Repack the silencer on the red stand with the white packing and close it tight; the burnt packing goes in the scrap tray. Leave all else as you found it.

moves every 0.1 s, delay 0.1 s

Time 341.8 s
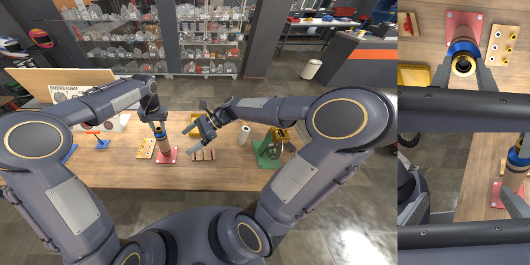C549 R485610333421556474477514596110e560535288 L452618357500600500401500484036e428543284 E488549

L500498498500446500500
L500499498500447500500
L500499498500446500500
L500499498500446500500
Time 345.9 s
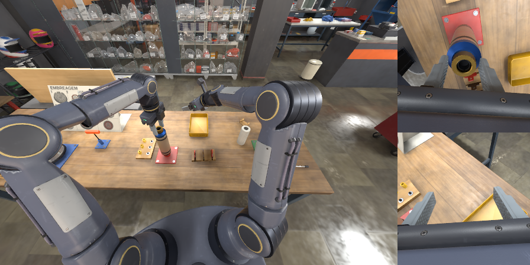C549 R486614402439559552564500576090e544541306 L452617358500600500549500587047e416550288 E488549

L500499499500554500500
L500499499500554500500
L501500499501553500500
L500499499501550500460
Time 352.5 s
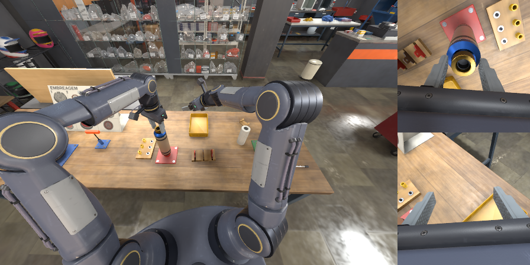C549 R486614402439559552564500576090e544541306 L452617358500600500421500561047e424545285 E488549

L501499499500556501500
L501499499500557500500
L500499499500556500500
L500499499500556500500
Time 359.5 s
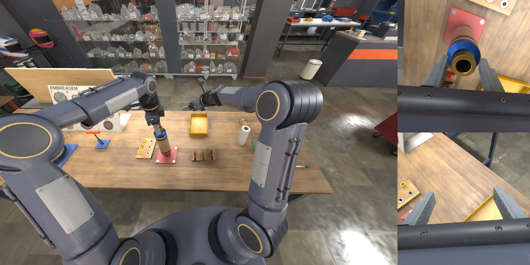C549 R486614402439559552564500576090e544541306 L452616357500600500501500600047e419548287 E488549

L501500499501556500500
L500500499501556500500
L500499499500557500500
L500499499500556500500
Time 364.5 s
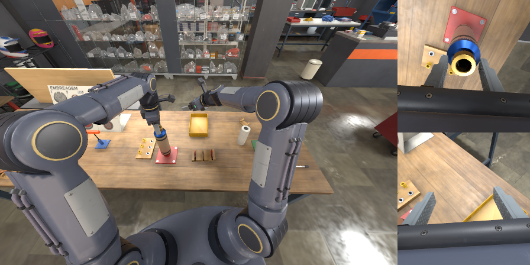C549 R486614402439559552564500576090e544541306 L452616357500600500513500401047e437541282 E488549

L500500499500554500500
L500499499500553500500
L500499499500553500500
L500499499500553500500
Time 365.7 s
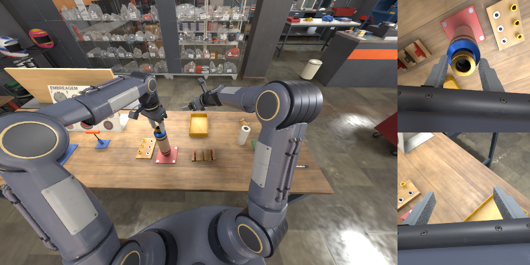C549 R486614402439559552564500576090e544541305 L452616357500600500428500569047e423545285 E488549

L501499499500553500500e488507505
L500499500500552500500
L500500499500553500500
L500500499500554500500
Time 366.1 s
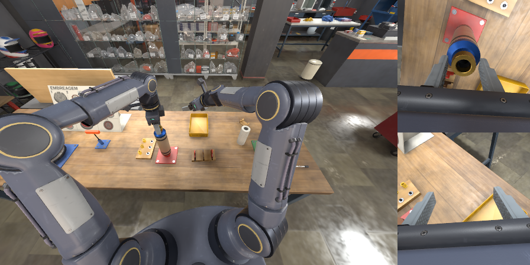C549 R486614402439559552564500576090e544541306 L452616358500600500497500600047e419548287 E488549

L500499499500553500500
L500499499500554500500
L500499499500551500460
L500500499500535500460
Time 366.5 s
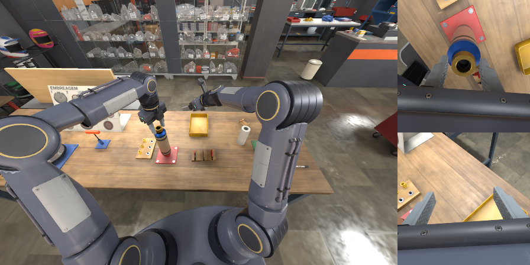C549 R486614402439559552564500576090e544541306 L452616358500600500561500579047e416550288 E488549

L500500499500514500460
L501499498500484500500
L501499498500460500460
L500498499501448500490
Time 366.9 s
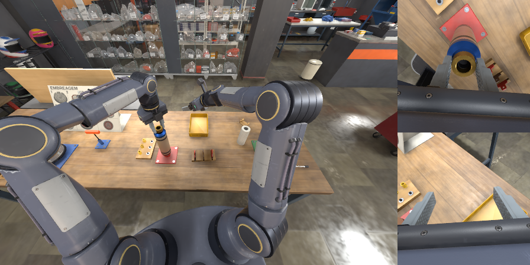C549 R486614402439559552564500576090e544541305 L452616357500600500563500578036e415551288 E488549

L500498499500446500490
L500498499500446500490
L500498499501446500500e507496498
L500498499501445500500
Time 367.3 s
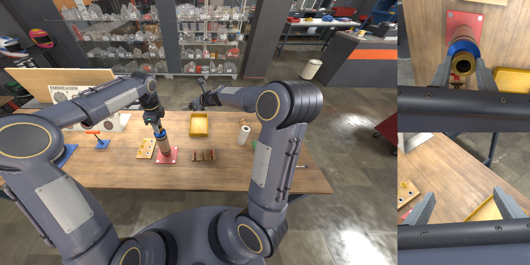C549 R486614402439559552564500576090e544541306 L452616357500600500480500598036e420548286 E488549

L500498499500446500500
L500497499500446500500
L500497499501445500500
L500497499501446500500
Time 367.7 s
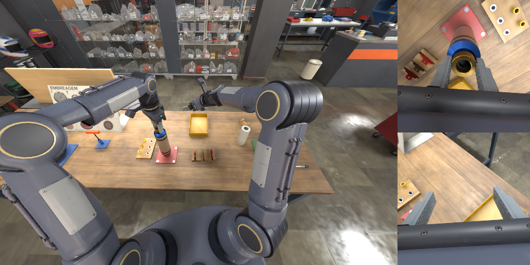C549 R486614402439559552564500576090e544541305 L452616357500600500416500555036e424545285 E488549

L500497499500446500500
L500497499500445500500
L500497499500446500500
L500497499500446500500
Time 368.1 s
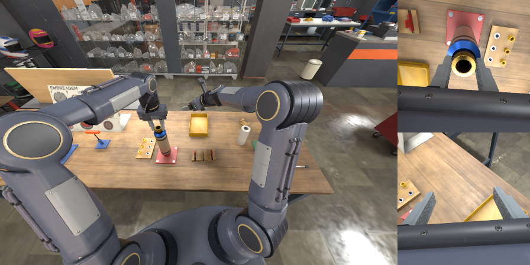C549 R486614402439559552564500576090e544541305 L452616357500600500402500478036e428543284 E488549

L500496499500446500500
L500496499500446500500
L500496499500446500500
L500496499500445500500
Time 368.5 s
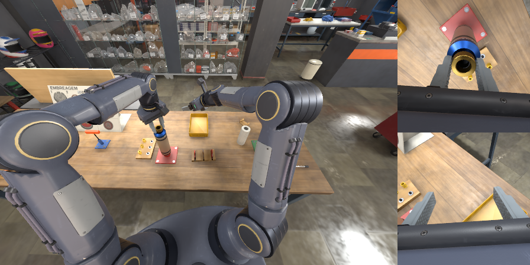C549 R486614402439559552564500576090e544541305 L452616357500600500447500415036e433542283 E488549

L500496499500445500500
L500496499500445500500
L500496499500446500500
L500498498500446500500e509499500
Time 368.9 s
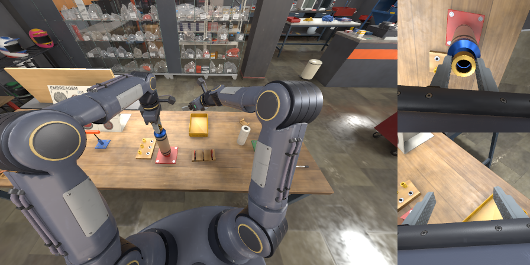C549 R486614402439559552564500576090e544541306 L452615358500600500524500403036e438540282 E488549

L500500499500446500500
L499500499500446500500
L500499499500450500500
L500499498500469500500
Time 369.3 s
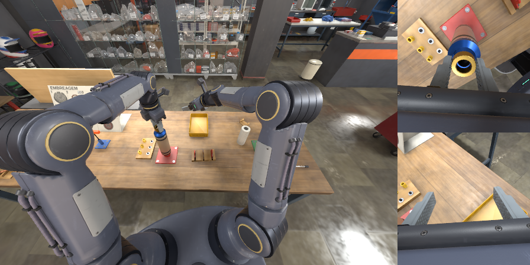C549 R486614402439559552564500576090e544541306 L452615358500600500580500440036e441540281 E488549

L500499498500487500500
hold
hold
R495499486500502500496 L500486499
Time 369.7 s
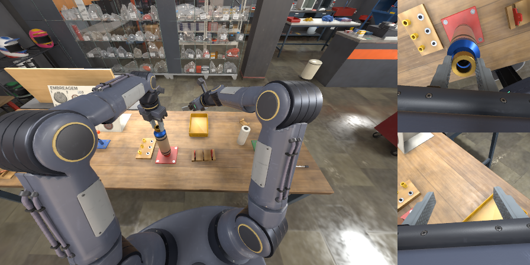C549 R486614402439559552564500576090e544541306 L452615357500600500590500457036e443540281 E488549

R489500472500504500500 L500472499
R484499459500505500500 L499462498
R482500453500506500500 L496461498501501501500
R480501450500507500500 L489466497504502503500
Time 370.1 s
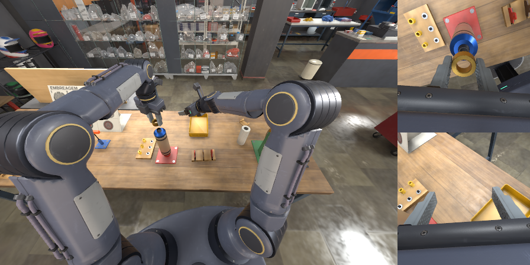C549 R482614390442559556569500573086e546538299 L452603357500600500590500457036e442539279 E488549

R480501450500507500500 L480475495507503506500
R481500450500507500500 L470486492510504508500
R481501451499507500500 L463495492513505509500
R479502450499507500500 L459499491514505510500
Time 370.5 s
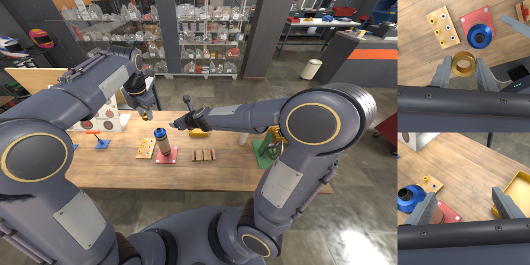C549 R472614366449559562577500564086e545532284 L440594355490598515586516452036e437534268 E488549

R477504453500507500494e489496483 L459499491514505510500
R475511464500506500500e483499496 L460498491514505511500
R472517477500505500500 L460498491514505511500
R470524496500504500500 L460498491514505511500
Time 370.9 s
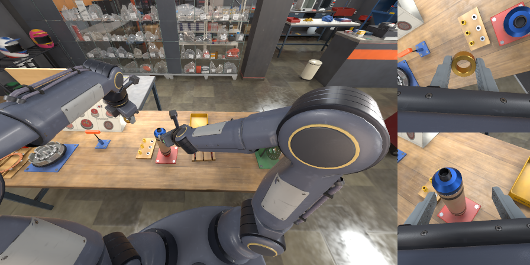C549 R463618352454559566582500557086e541531280 L424594352478592534580536452036e431532257 E488549

R471528512500503500500 L460497491514505510500
R476527520 L460497491514505510500
R483521520 L461497490514505510500
R489515517 L463496490514505511500
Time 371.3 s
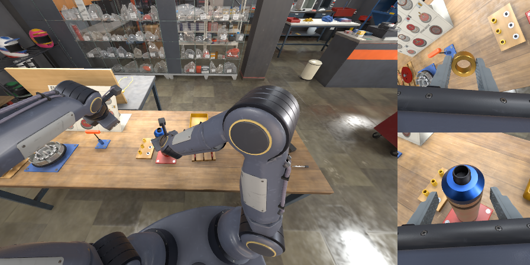C549 R452630358457559568584500554080e522537290 L405594349468577555568559456036e420534239 E488549

R491512515500499501460 L464496490514505510500
R495506509500499501460 L472497492511504508500
R499502504500500500460 L480497494507503506500
R500500500500500500490 L489498497504502504500
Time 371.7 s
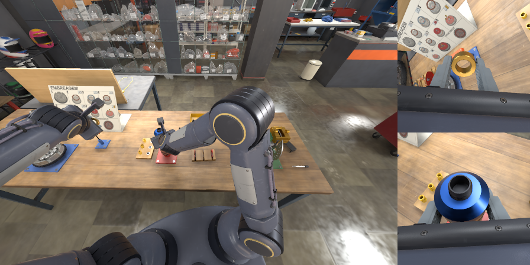C549 R449633363456559568584500554058e519540295 L393593346464564568558573463036e415536230 E488549

R500500500500500500490
R500500500500500500490
hold
hold
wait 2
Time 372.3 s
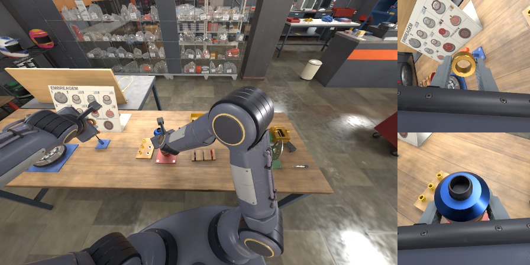C549 R449633363456559568584500554058e519540295 L391593346464561570556575464036e414537229 E488549

hold
hold
hold
L502499499
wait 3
R500490499
R501479498
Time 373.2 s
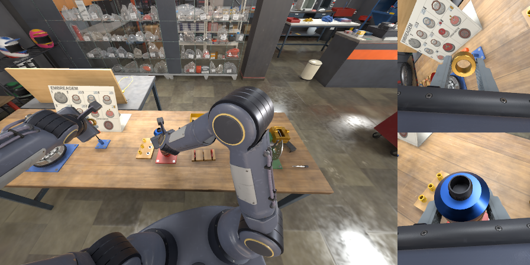C549 R449633363456559568584500554058e519540294 L392593346464561570556575464036e414537229 E488549

R501463499
R501454499
R501448498e522488481
R501447498e534491497 L501499499
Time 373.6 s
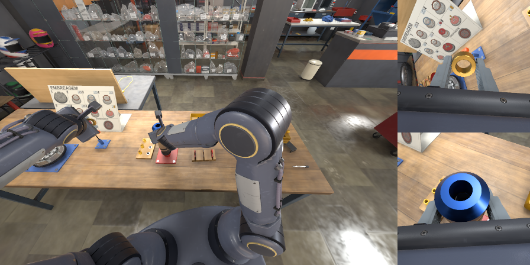C549 R449619363457560568584500554058e524535284 L392593345464561570556575464036e414537228 E488549

R502449498
R501450498
R501450498
R502451498
